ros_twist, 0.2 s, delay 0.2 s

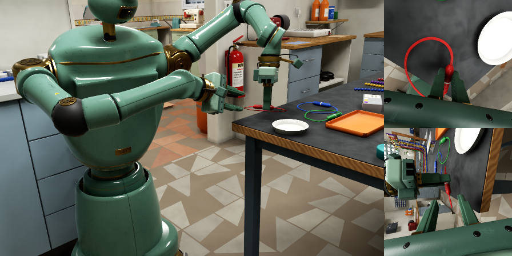R 472 278 921, 2 92 -38, 35 -37 -86, 38. L 493 374 893, 10 -12 -99, 63 -76 15, 14. Camera 1246 -339 1187, -82 47 -33, 51 86 -4

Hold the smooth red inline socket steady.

right_twist: {linear: {x: 0.001, y: 0.012, z: -0.007}, angular: {x: 0.05, y: 0.02, z: -0.01}}
right_gripper: {position: 0.038}
left_twist: {linear: {x: 0.002, y: -0.009, z: 0.002}, angular: {x: -0.02, y: 0.00, z: 0.05}}
left_gripper: {position: 0.000}
